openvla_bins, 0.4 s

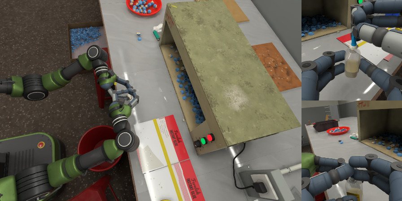R -94 -50 724, 25 -79 55, 96 29 -2, 0, tips 0 -5 128, 12 5 130, -12 8 131. L -106 -26 771, 79 59 15, -49 76 -41, 16, tips 0 17 144, 12 -16 146, -12 -15 146. Camera 793, 10 -42 -90

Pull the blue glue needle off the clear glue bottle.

129 125 122 127 128 128 0 128 129 127 128 128 128 128 126 126 128 128 128 128 128 128 1 128 128 128 128 128 128 128 128 128
